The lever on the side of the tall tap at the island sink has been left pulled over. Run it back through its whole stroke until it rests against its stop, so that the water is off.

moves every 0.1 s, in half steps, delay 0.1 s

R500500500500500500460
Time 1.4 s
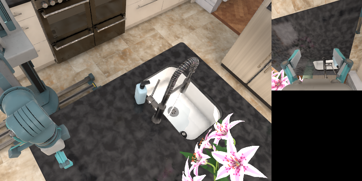C560 R457666291511599497453508588096e435620309

R509502511500496500460
R523506528497490500460
R544510553494480500500
R563514573492472500460
R576514589489466500460
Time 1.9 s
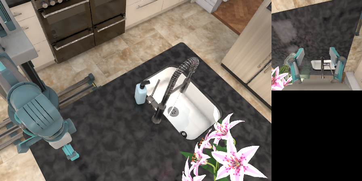C560 R464668299512599495444511582064e441622317

R582514594489464500460
R583512595489462500460
R583512595489462500465
R583512595489462500500
R584512594489462500500
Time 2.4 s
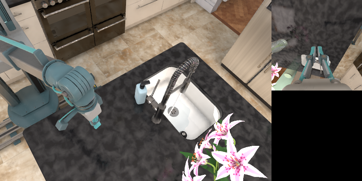C560 R481670319513599490425516564000e453624335

R584510594489462500500
R584512594490464499500
R586512595490464499500
R584514594490462499500
R586514593489462500500
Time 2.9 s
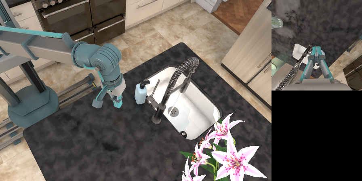C560 R500673341517598486410521537000e468627357

R586516593489462500500
R586516593490464502500
R586518593489464500500
R584522591490462499500
R584524591490462499500
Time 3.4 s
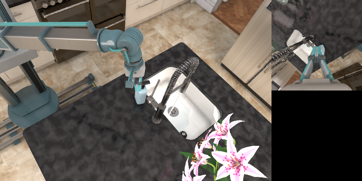C560 R521677364521596482403522504000e487632381

R584528591492462500500
R584530591489464500500
R583538590489462500500
R583544587489462500500
R580552584490462499500
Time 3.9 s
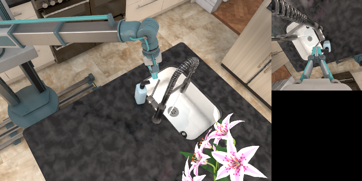C560 R538684382526595481405521477000e499637396

R577558581490464499500
R571572573489464500500
R564584566489462500500
R551590551492464500500
R536586537492470500500
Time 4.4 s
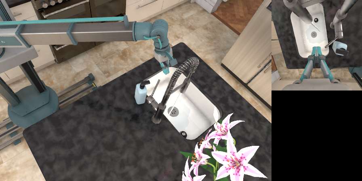C560 R555702401531593482418517446000e514655414

R523572522493476499500
R513558512496482499500
R506538506497488500500
hold
hold
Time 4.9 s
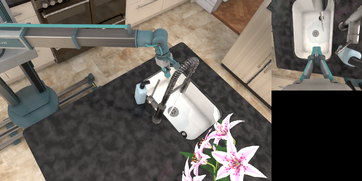C560 R559713404534593483425515435000e515665416

hold
R487502488
R474504478
R464504471
R464500471
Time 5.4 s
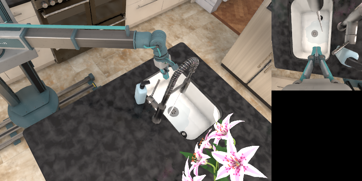C560 R555714401534593483426515435000e512666414

R470492477
R475484479
R475478482
R474474481
R467470477
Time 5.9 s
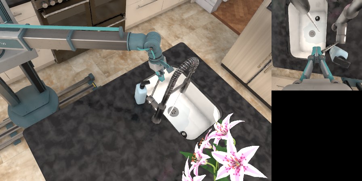C560 R549711396534593483426515435000e506663410

R463470473
R460474470
R460478470
R460484470
R463488473
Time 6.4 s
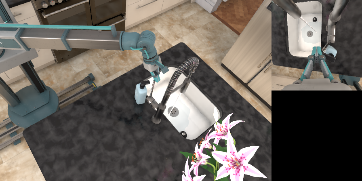C560 R542705391534592483426515435000e500659405

R467494477
R473496479
R478498485
R483500486
R487500490
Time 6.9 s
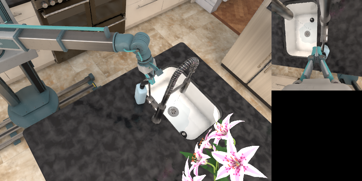C560 R536704386534593483426515435000e493657401

R488500492
hold
hold
hold
R500494503
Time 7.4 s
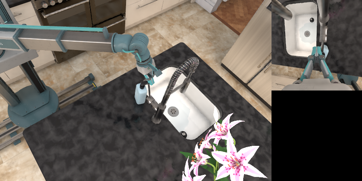C560 R535704385534592483426516435000e492657400

R507486515
R512476536
R513472559500500500540
R504472581500500500540
R487472595500500500540
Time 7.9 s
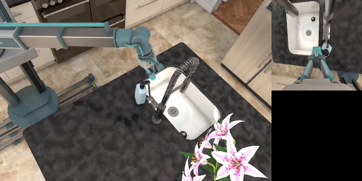C560 R537700392534593483426515435000e494654405

R469474603500500500540
R459480604500500500540
R450486602500500500540
R446488598500500500540
R447490585500500500540
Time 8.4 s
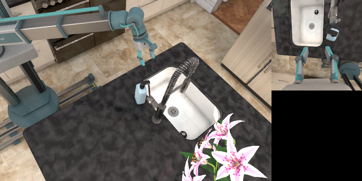C560 R527695418534592482426515435067e484650429

R454494572500500500528
R465498555
R473500537
R484500523
hold
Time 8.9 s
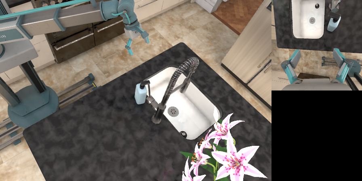C560 R519694429534592482426515435095e477649439

hold
hold
hold
hold
hold
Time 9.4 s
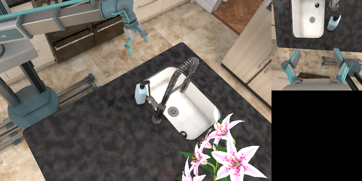C560 R519694430534592482426515435095e476649440

hold
hold
hold
hold
hold
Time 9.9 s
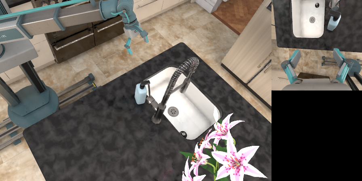C560 R519694430534592483426515435095e476649440

hold
hold
hold
hold
hold
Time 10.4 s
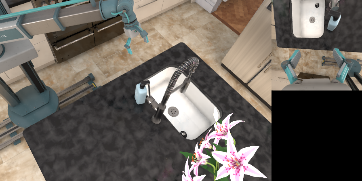C560 R519694430534592483426515435095e476649440

done
